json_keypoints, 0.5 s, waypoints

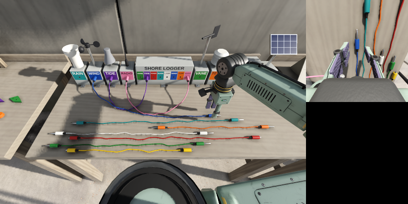R 606 -278 52, 0 -9 -100, -100 0 0, 44. Base. Head 0 50. Camera 233 0 563, 64 0 -77, 0 -100 0
{"arm": {"points": [605.8, -267.3, 172.0, 637.6, -277.5, 52.4, 573.8, -277.7, 52.5]}, "base": [0.0, 0.0, 0.000], "head": [-0.002, 0.880]}

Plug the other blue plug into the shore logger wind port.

{"arm": {"points": [606.9, -265.7, 139.1, 627.4, -276.3, 19.5, 585.6, -275.5, 19.6]}, "base": [0.1, 0.0, 0.000]}
